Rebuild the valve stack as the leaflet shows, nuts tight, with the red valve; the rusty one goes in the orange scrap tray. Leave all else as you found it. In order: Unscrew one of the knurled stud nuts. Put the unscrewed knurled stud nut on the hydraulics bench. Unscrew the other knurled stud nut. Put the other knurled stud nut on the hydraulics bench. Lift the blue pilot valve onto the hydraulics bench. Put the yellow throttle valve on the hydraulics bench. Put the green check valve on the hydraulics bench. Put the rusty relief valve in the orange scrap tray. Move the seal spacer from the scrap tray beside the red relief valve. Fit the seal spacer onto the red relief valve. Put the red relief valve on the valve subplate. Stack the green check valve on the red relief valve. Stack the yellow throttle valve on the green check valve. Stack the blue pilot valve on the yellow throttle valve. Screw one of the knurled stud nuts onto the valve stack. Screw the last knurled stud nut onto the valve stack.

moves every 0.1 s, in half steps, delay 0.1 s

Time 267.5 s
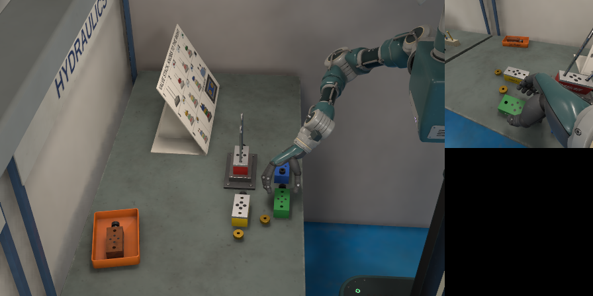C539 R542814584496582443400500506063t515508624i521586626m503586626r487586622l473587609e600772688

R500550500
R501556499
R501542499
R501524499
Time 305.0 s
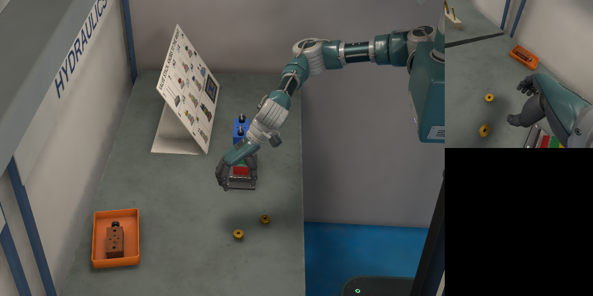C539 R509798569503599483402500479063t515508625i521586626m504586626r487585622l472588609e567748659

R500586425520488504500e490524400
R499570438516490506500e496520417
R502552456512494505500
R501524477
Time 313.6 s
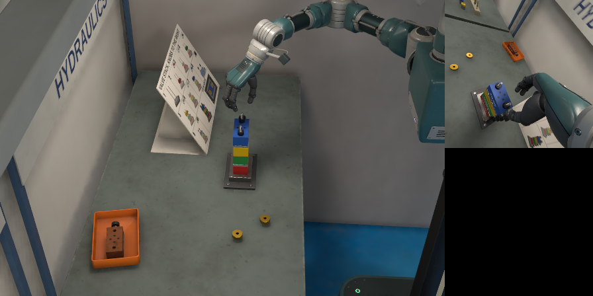C539 R513769632500600500416500446044t515517624i524577625m506576625r490540566l479539560e594728701

R504514498
R503508500
R501502499
hold
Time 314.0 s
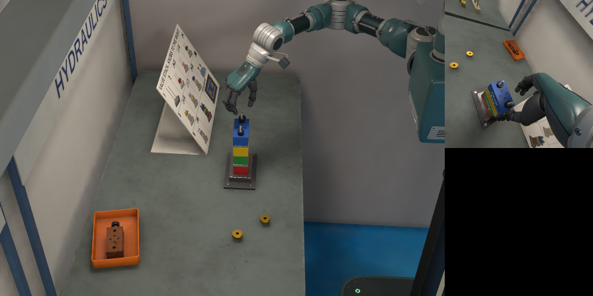C539 R513772632500600500416500446044t515517624i524577625m506576625r490540566l479539560e594730701

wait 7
R501498496
hold
hold
hold
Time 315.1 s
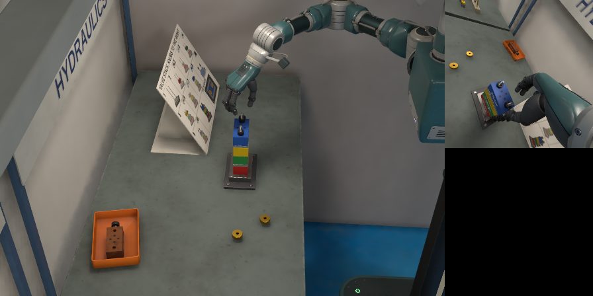C539 R513772631500600500416500446044t515517624i524577625m506576625r490540566l479539560e594730701

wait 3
R502490470500502500500t500498500i500501500m500502500
R500478439500504500500i500502500
R497468409500506500500t500498500m500502500
R495470400500508500500
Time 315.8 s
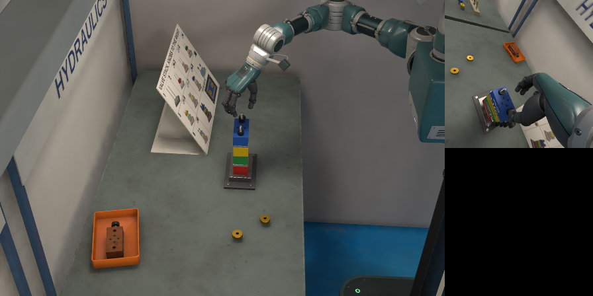C539 R513769624500600500415500448047t515516624i524578625m506578625r490540566l479539560e590729699

R495490394500508500500e444492443
R495512397501510501500e447498440
R497542404501510501500e452512439
R497564412500508500500
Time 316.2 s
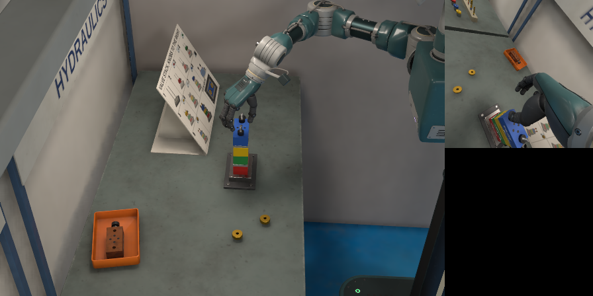C539 R511770601500600501411500454048t515515624i524578625m506579625r490540566l479539560e576728684

R498574418500508500500
R498576421499508501500
R499576422499508501500
R499576422499508501500
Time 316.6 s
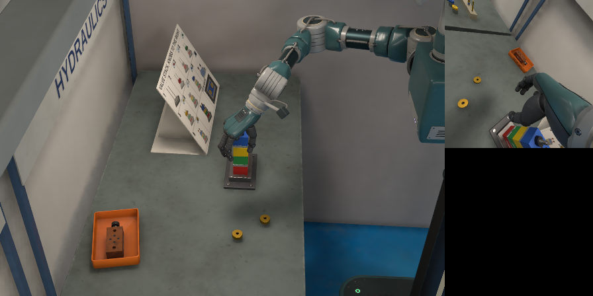C539 R510786585501600500409500459049t515515624i524578625m506579625r490540566l479539560e569736671

R498576421501508501500
R498578421501508501500e481540422
R498576421501508501500e487538421
R497576422499508501500e492544418
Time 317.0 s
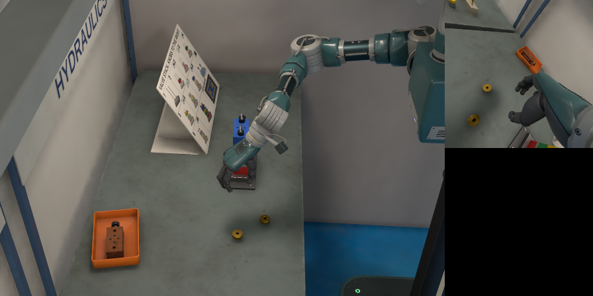C539 R509801569500600501407501464049t515515624i524578625m506579625r490540566l479539560e565745655

R497576422499508501500e496542417
R497572428500508500500e500540415
R499556441501506501500
R502538459
